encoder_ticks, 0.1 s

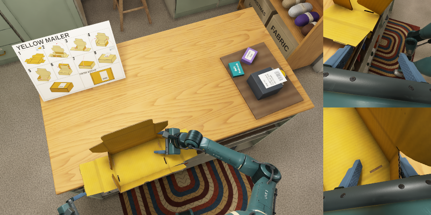R joints 36 44 -53 103 -110 48 -36, 484 -96 24, 33 64 -70, 94 -30 17, 70. L joints 42 90 -82 123 -56 25 -89, 317 242 35, 25 -70 -67, -97 -19 -16, 98. Torso joints 444. Base. Camera 204 -23 1139, 36 -12 -92, -32 -95 0
2452,2547,1443,3220,791,2598,1637,70,2526,3066,1117,3450,1413,2338,1033,98,444,0,0,2048

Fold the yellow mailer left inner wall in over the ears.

2443,2538,1426,3209,754,2594,1639,70,2535,3083,1139,3518,1367,2283,1072,98,443,0,0,2048
